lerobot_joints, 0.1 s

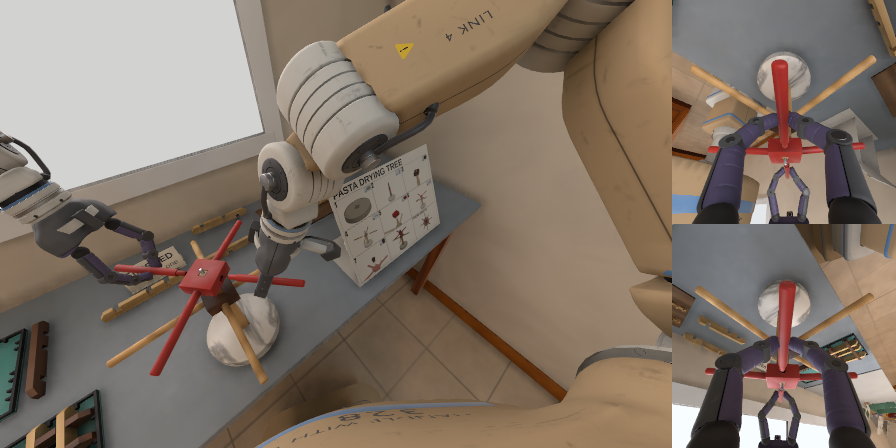R joints 129 2 -111 112 -42 12 49, 330 33 266, 14 34 -93, -92 38 0, 6, tips 0 -12 145, 0 11 146. L joints 123 34 -125 88 -61 46 -54, 413 234 265, -15 -35 -93, 92 -38 0, 6, tips 0 11 145, 0 -12 146. Torso joints 521. Base. Camera 99 -22 612, 67 -21 -72, -29 -96 0
{"right_j1.pos": 129.0, "right_j2.pos": 1.5, "right_j3.pos": -110.7, "right_j4.pos": 111.9, "right_j5.pos": -41.6, "right_j6.pos": 12.0, "right_j7.pos": 49.5, "right_grip.pos": 5, "right_thumb_x.pos": 0.0, "right_thumb_y.pos": -11.7, "right_thumb_z.pos": 145.5, "right_index_x.pos": 0.0, "right_index_y.pos": 11.2, "right_index_z.pos": 145.9, "left_j1.pos": 123.5, "left_j2.pos": 33.8, "left_j3.pos": -125.0, "left_j4.pos": 88.2, "left_j5.pos": -61.2, "left_j6.pos": 46.1, "left_j7.pos": -54.3, "left_grip.pos": 5, "left_thumb_x.pos": 0.0, "left_thumb_y.pos": 10.8, "left_thumb_z.pos": 145.1, "left_index_x.pos": 0.0, "left_index_y.pos": -12.1, "left_index_z.pos": 145.8, "t1.pos": 521.0, "forward.pos": 0.0, "left.pos": 0.0, "turn_left.pos": 0.0}

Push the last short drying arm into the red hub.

{"right_j1.pos": 128.3, "right_j2.pos": 1.2, "right_j3.pos": -111.0, "right_j4.pos": 112.3, "right_j5.pos": -41.5, "right_j6.pos": 10.9, "right_j7.pos": 49.5, "right_grip.pos": 0, "right_thumb_x.pos": 0.0, "right_thumb_y.pos": 6.0, "right_thumb_z.pos": 136.8, "right_index_x.pos": 0.0, "right_index_y.pos": -16.6, "right_index_z.pos": 131.0, "left_j1.pos": 122.7, "left_j2.pos": 34.1, "left_j3.pos": -124.6, "left_j4.pos": 88.8, "left_j5.pos": -60.6, "left_j6.pos": 45.0, "left_j7.pos": -53.8, "left_grip.pos": 0, "left_thumb_x.pos": 0.0, "left_thumb_y.pos": -6.7, "left_thumb_z.pos": 136.3, "left_index_x.pos": 0.0, "left_index_y.pos": 14.0, "left_index_z.pos": 131.9, "t1.pos": 521.1, "forward.pos": 0.0, "left.pos": 0.1, "turn_left.pos": 0.0}
